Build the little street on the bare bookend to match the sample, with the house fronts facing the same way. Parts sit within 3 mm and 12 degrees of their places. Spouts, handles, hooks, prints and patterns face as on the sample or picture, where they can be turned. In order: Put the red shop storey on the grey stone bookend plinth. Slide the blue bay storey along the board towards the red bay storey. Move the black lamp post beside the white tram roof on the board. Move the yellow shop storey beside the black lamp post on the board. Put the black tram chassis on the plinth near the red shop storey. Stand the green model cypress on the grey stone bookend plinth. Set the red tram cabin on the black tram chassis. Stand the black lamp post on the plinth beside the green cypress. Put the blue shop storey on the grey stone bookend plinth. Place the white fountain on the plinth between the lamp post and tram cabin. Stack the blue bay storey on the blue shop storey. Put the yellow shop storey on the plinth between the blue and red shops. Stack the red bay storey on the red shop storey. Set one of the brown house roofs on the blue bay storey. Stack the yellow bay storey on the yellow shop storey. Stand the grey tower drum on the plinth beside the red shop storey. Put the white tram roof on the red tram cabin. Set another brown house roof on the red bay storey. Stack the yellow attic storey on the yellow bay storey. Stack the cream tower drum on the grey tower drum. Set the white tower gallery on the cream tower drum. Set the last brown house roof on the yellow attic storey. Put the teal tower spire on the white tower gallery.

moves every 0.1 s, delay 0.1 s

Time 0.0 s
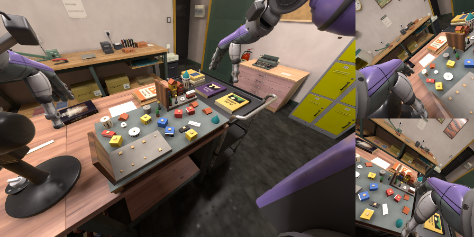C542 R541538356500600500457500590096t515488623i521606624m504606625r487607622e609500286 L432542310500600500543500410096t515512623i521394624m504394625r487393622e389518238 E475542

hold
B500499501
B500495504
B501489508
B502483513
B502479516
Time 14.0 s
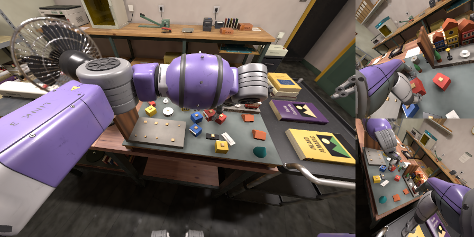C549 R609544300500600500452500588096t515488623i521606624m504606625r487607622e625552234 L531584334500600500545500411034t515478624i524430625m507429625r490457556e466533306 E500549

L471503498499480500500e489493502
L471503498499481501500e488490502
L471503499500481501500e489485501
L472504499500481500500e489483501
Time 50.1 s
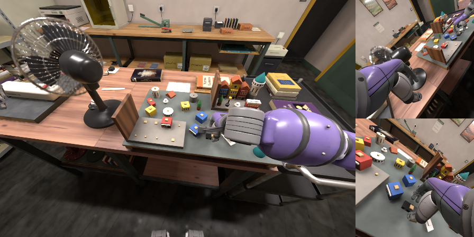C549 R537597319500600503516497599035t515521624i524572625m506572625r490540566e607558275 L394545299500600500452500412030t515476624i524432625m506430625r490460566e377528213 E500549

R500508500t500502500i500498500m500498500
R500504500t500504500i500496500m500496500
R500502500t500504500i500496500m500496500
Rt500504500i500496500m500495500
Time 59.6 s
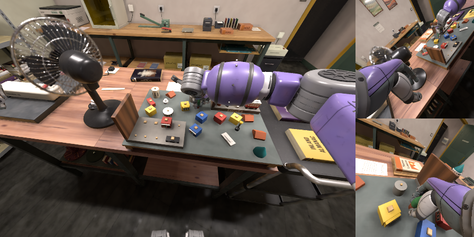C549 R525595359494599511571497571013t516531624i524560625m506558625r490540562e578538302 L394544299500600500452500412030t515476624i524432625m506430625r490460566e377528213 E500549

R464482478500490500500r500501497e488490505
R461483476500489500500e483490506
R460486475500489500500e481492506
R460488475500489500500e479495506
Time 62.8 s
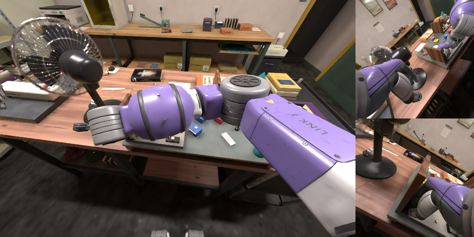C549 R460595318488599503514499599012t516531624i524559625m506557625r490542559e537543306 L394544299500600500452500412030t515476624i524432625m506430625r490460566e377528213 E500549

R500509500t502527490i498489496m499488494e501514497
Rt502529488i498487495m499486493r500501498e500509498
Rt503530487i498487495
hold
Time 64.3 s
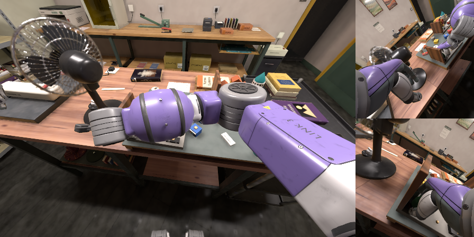C549 R461596319488599504514498599010t515533624i525559625m505557624r490543556e537547305 L394544299500600500452500412030t515476624i524432625m506430625r490460566e377528213 E500549

hold
Rt502528488i496486495m500486495
hold
hold
Ri498484493
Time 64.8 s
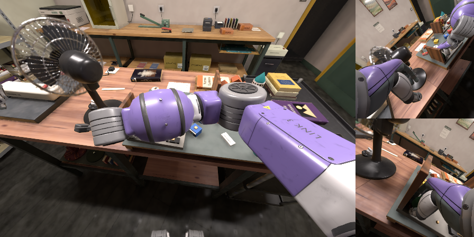C549 R461595319488599504514497599010t515533624i523560625m504557625r490543556e537547305 L394544299500600500452500412030t515476624i524432625m506430625r490460566e377528213 E500549

hold
hold
hold
hold
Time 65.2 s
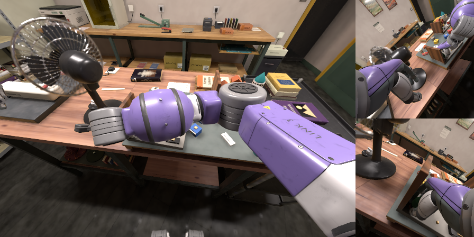C549 R461595319488599504514497599009t513533623i525558625m504557625r490543556e537547305 L394544299500600500452500412030t515476624i524432625m506430625r490460566e377528213 E500549

hold
hold
hold
hold
hold
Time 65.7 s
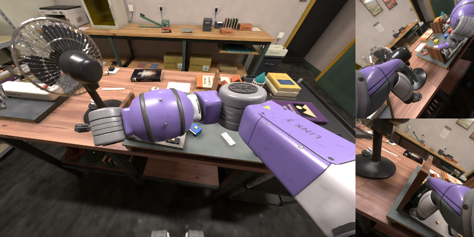C549 R461595319488599504514497599009t513533623i525558625m504557625r490543556e537547305 L394544299500600500452500412030t515476624i524432625m506430625r490460566e377528213 E500549

hold
Rt505528488
hold
Rt504523491i496488495m501489495
R499504497t501509498i498495499m501496499
R499501497t500499500i501500500m500500501
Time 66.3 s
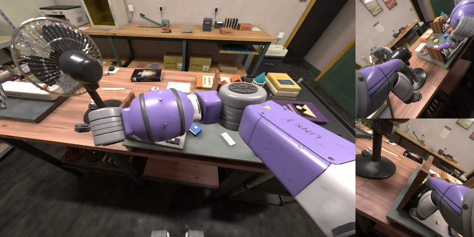C549 R461595319488599504514498599010t514533624i525559625m505558625r490543556e537547305 L394544299500600500452500412030t515476624i524432625m506430625r490460566e377528213 E500549

R498500498i501500500m499501500
Rt500498500i500501500m499502500
R499500499t500498500i500502500m500502500
Rt500496500i500505499m500506500r500500501
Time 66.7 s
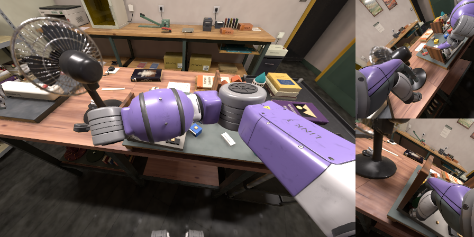C549 R460595318488599503514498599014t514531624i526560625m504560625r490543556e537547305 L394544299500600500452500412030t515476624i524432625m506430625r490460566e377528213 E500549

R500499500t501494500i499508500m501510500r500498505
R500499500t501499500i498503500m502506500r500499505
R500496500t501495500i498506500m502506500r500499505
R500492500t501491500i499509500m501509500r500499505
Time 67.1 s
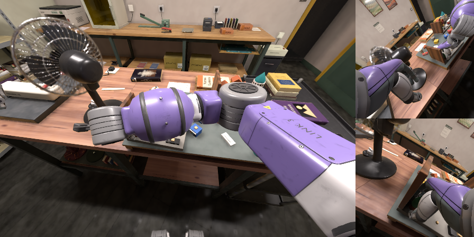C549 R460595318488599503514499599025t514527624i524566625m505568625r490542561e537547305 L394544299500600500452500412030t515476624i524432625m506430625r490460566e377528213 E500549

R500484500t501485500i500515500m501513500
R500478500t500483500i500517500m500516500r500499503
R500473500t500487500i500513500m500512500e499478504
R500472500m500507500e500470505
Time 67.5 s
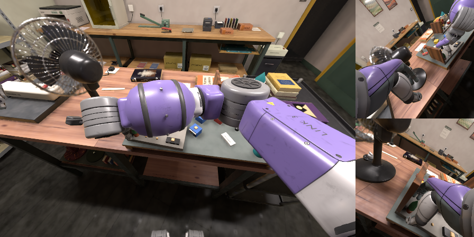C549 R461586318488599503514499599063t515508624i524586625m506586625r490540566e537541306 L394544299500600500452500412030t515476624i524432625m506430625r490460566e377528213 E500549

R504476504500498500500e505475504
R509482509500496499500e513484503
R517489519499492498500
R524494529499487498500
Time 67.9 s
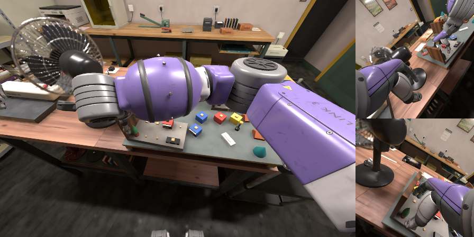C549 R463578321489599503510498599068t515505624i524589625m506589625r490540566e539535307 L394544299500600500452500412030t515476624i524432625m506430625r490460566e377528213 E500549

R525501535500484498500
R522504537500484498500
R517508538500484497500
R512511540500483497500
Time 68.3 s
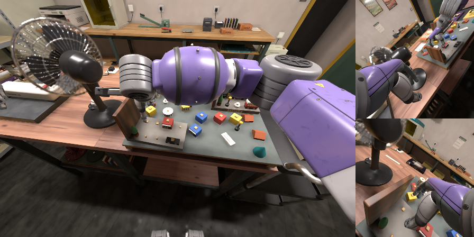C549 R473579337492600499485499599069t515505624i524589625m506589625r490540566e556534307 L394545299500600500452500412030t515476624i524432625m506430625r490460566e377528213 E500549

R506513540501483498500
R502514540501483498500
R496515541501484498500
R491515540501484498500
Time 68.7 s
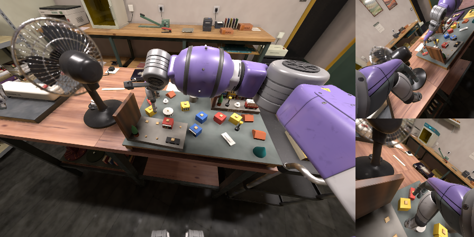C549 R474585353496600499462500593069t515505624i524589625m506589625r490540566e557536307 L394545299500600500452500412030t515476624i524432625m506430625r490460566e377528213 E500549

R485515540501484498500
R482514538501485498500
R483513530501488498500
R488511518502492499500
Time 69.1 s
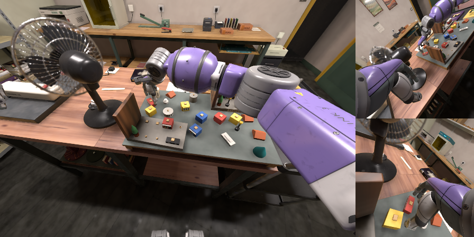C549 R469590367499600499445501584069t515505624i524589625m506589625r490540566e548538307 L394545299500600500452500412030t515476624i524432625m506430625r490460566e377528213 E500549

R493509509
R497507503
R498504500500500500500
hold
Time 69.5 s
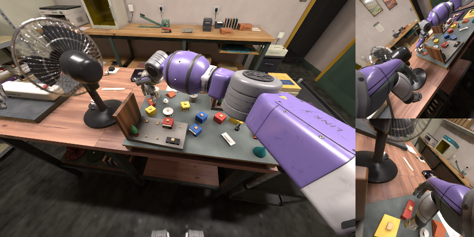C549 R467593371500600500441500581069t515505624i524589625m506589625r490540566e541540306 L394545299500600500452500412030t515476624i524432625m506430625r490460566e377528213 E500549

hold
hold
R501504500
R501508500
R501512500
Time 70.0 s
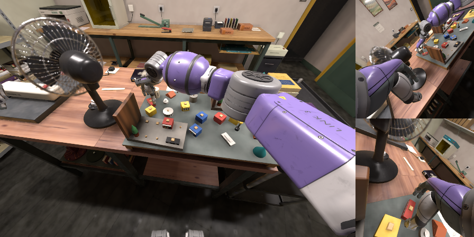C549 R467594371500600500441500581069t515505624i524589625m506589625r490540566e541542306 L394545299500600500452500412030t515476624i524432625m506430625r490460566e377528213 E500549

R500513500
R499512500
R499510500t500505500i500496500m500497500
R500505500t500507500i500494500m500495500
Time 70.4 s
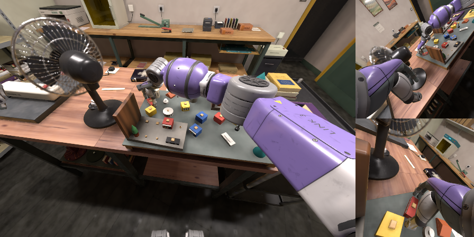C549 R467599371500600500441500581069t515505624i524589625m506589625r490540566e540544306 L394545299500600500452500412030t515476624i524432625m506430625r490460566e377528213 E500549

R500503500i500494500m500495500
R500501500t500505500i500494500m500495500
Rt500505500i500494500m500495500
Rt500505500i500495500m500495500
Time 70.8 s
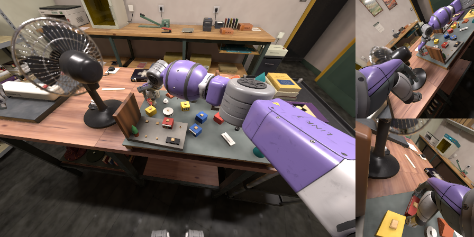C549 R467600371500600500441500581055t515512624i524582625m506583625r490540566e540544306 L394545299500600500452500412030t515476624i524432625m506430625r490460566e377528213 E500549

Rt500499500i500501500m500495500
R500496500t501510500i499496500m500496499r500500499
R500492500t501522497i499490499m500492498r500500497
R500486500t502531494i499485498m500488497e503490503
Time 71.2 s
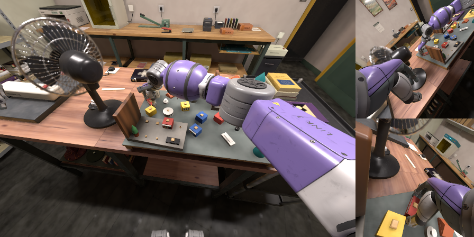C549 R467600371500600500441500581053t515512624i524580625m506579625r490540566e540544306 L394545299500600500452500412030t515476624i524432625m506430625r490460566e377528213 E500549

R501483499m500487497r500500497e505488503
R503480495500498500500t502530493i498484497m500485496r500500497e510488503
R506478489500495500500
R512480478500491500500r500500497
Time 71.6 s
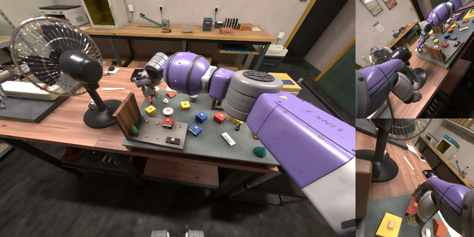C549 R467592369500600500440500580050t515514624i524579625m506580625r490540561e545539307 L394544299500600500452500412030t515476624i524432625m506430625r490460566e377528213 E500549

R517482468500488500500
R521483460499484500500r500501497
R522486456499482500500
R524488454499482500500e545495493
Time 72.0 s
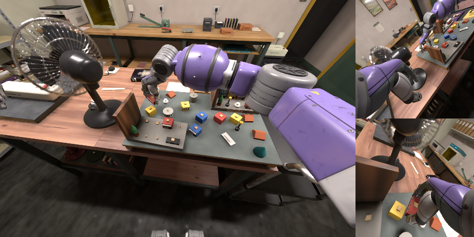C549 R474584356500600500426500567050t515514624i524579625m506580625r490541558e562537306 L394545299500600500452500412030t515476624i524432625m506430625r490460566e377528213 E500549

R524492453499482500500r500501499e542496491
R524495453499481500500e539498489
R524499453499481500500
R523504455499482500500r500501499
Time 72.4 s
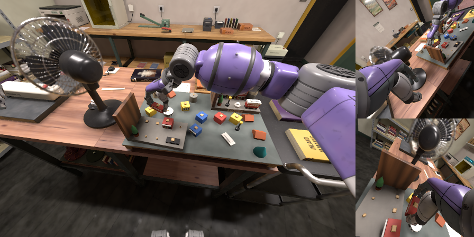C549 R484581337500600501411499546050t515514624i524579625m506580625r490542557e579536302 L394544299500600500452500412030t515476624i524432625m506430625r490460566e377528213 E500549

R523509455499482499500
R522515457499483499500
R520518462499485500500
R514517472499489500500
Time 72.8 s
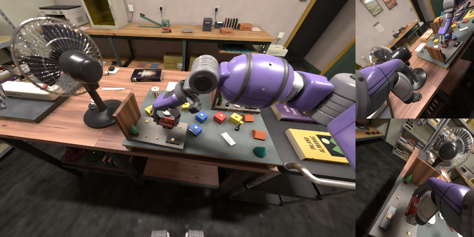C549 R492584321500600501403500526050t515514624i524579625m506580625r490543556e588539297 L394544299500600500452500412030t515476624i524432625m506430625r490460566e377528213 E500549

R509512482499493500500
R503506492499496500500
R501503497
Re500496501
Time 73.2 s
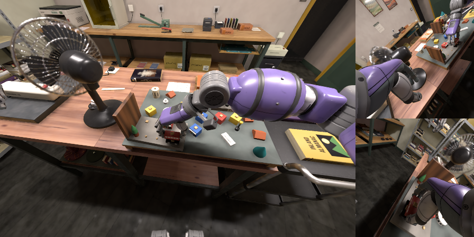C549 R497589313500600500401500515050t515514624i524579625m506580625r490543556e593542294 L394544299500600500452500412030t515476624i524432625m506430625r490460566e377528213 E500549

hold
hold
R500500499499502500500
R501501498498503500500
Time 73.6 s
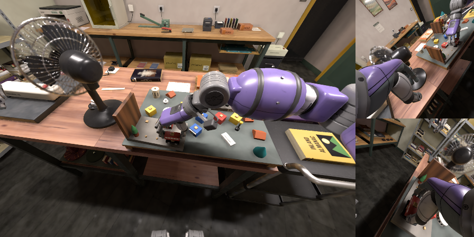C549 R497590313500600500401500514050t515514624i524579625m506580625r490543556e593541294 L394544299500600500452500412030t515476624i524432625m506430625r490460566e377528213 E500549

R501501497498504501500
R501501497498503501500
R501502498499502501500
R500503500
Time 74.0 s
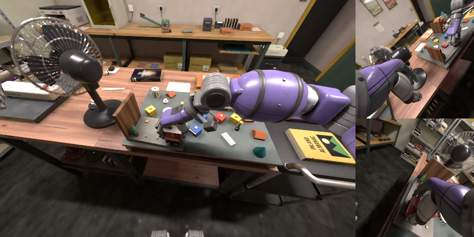C549 R497590311499600497402499519050t515514624i524579625m506580625r490543556e594542293 L394544299500600500452500412030t515476624i524432625m506430625r490460566e377528213 E500549

R500505500
R500506500
R500509500
R500512500
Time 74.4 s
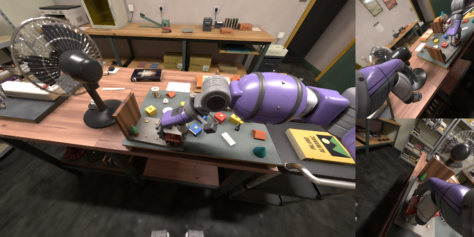C549 R497591311498600497402499519050t515514624i524579625m506579625r490543556e594542293 L394544299500600500452500412030t515476624i524432625m506430625r490460566e377528213 E500549

R500512499
R501509500t503531493i499486498m499487497
R501508500
hold
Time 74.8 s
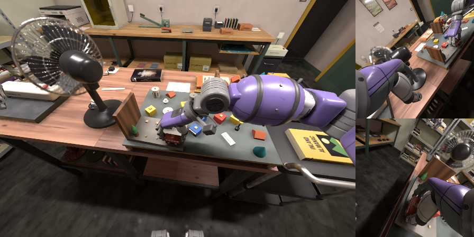C549 R497593312498600497402498519050t515513624i524578625m506579624r490543556e594543293 L394544299500600500452500412030t515476624i524432625m506430625r490460566e377528213 E500549

Rt502523496i499489499m500490498
R501504500t500508500i500496500m500496500
R501501500t500499500i500501500m500501500
R501501500t500499500i500501500m500501500
R500500500t500499500i500502500m500502500
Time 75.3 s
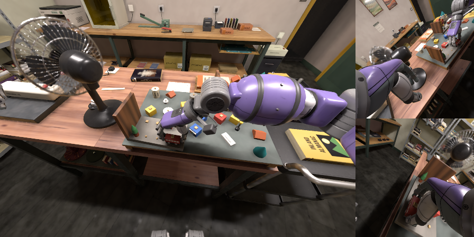C549 R497592311498600497402499519054t515511624i524581625m506581625r490543556e594543293 L394544299500600500452500412030t515476624i524432625m506430625r490460566e377528213 E500549

R500500500t500498500i500502500m500502500
Rt500494500i500505500m500505500r500499502
R500499500t500494500i500506500m500507500r500499505
R500498500t500496500m500504500r500499505
R500495500t500499500r500499506
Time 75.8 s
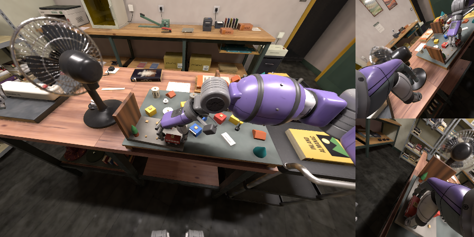C549 R497592311498600497402499519064t515507624i524585625m506586625r490542558e594543293 L394544299500600500452500412030t515476624i524432625m506430625r490460566e377528213 E500549

R500492500r500499505
R500488500r500499504
R501486500t500504500i500496500m500497500
R506485502t500509500i500491500m500492500
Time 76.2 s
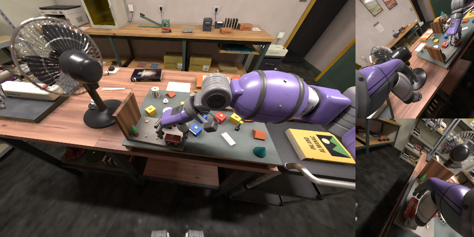C549 R497589311498600497402499519067t515505624i524587625m506587625r490541565e594542293 L394544299500600500452500412030t515476624i524432625m506430625r490460566e377528213 E500549

R514486504500499500500t500512500i500487500m500488500
R527488507500498500500t500512500i500488500m500489500
R539491510500497500500t500510500i500495500m500490500
R548495512501497500500t500502500i500496500m500496500
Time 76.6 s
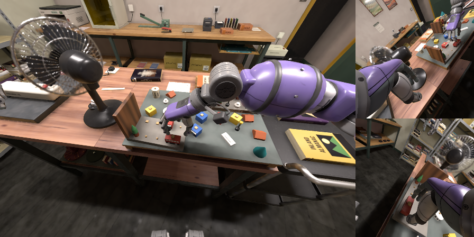C549 R503583313498600497402499518042t515517624i524574625m506576625r490540566e599539290 L394544299500600500452500412030t515476624i524432625m506430625r490460566e377528213 E500549

R552497513501497500500t500502500i500497500m500497500e530494470
R555499514501496500500t500502500i500499500m500499500e527494470
R555499515501496500500t501512498i499495499m500495499r500500499
R553502514500496500500t500502500i500499500m500500501r500500501
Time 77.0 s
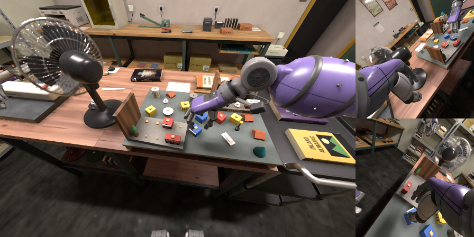C549 R524582318498600499401498513033t515522624i524570625m506570625r490540566e611537279 L394544299500600500452500412030t515476624i524432625m506430625r490460566e377528213 E500549

R553502514500496500500t501509498i499495499m500496499r500500499
R555504514501496500500t500496501i500502501m500502501r500500501
R553504513501496500500
R551504513501496500500
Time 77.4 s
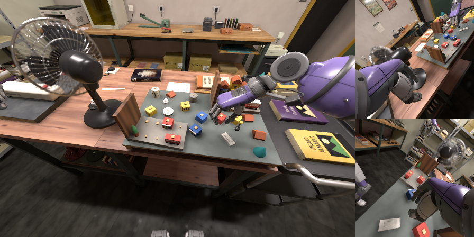C549 R548583325497600500400497507025t515528624i523568625m506568625r490540566e618537267 L394545299500600500452500412030t515476624i524432625m506430625r490460566e377528213 E500549

R546503512501497500500e505496492
R533503508501498500500
R521502505
R509502502500499499500
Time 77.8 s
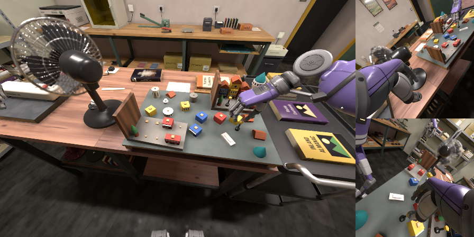C549 R565584329496600501400496503030t515524624i523570626m506570626r490540566e620536264 L394544299500600500452500412030t515476624i524432625m506430625r490460566e377528213 E500549

hold
hold
hold
R500505500
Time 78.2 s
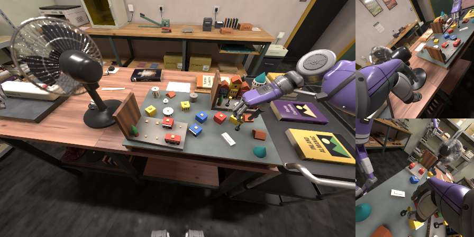C549 R566584329497600500400497503030t515524624i523570626m506570626r490540566e620536264 L394544299500600500452500412030t515476624i524432625m506430625r490460566e377528213 E500549

R500510500
R499519500
R499524501
R500526500
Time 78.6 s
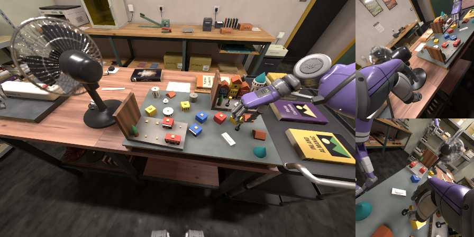C549 R566589329497600500400497503030t515524624i523570626m506570626r490540566e619538265 L394544299500600500452500412030t515476624i524432625m506430625r490460566e377528213 E500549

R500525500
R500520500
R500514500t500504500i500496500m500497500
R500508500t500506500i500494500m500494500
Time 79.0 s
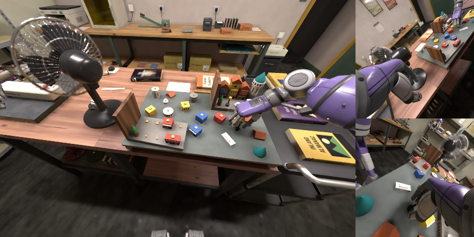C549 R566599329497600500400497503030t515524625i523570626m506570626r490540566e619541265 L394544299500600500452500412030t515476624i524432625m506430625r490460566e377528213 E500549

R500504500i500494500
R500502500t500505500i500494500m500494500
Rt500504500i500494500m500494500
Rt500505500i500494500m500494500
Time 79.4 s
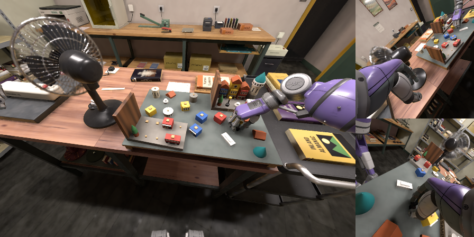C549 R566600329497600500400497503018t515530625i524563626m506563626r490540566e619541265 L394544299500600500452500412030t515476624i524432625m506430625r490460566e377528213 E500549

Rt500505500i500494500m500494500
Rt500502499i500498499m500499499
Rt500507497i499497498m500498498r500500499
Rt501511496i499496498m500496497r500500497
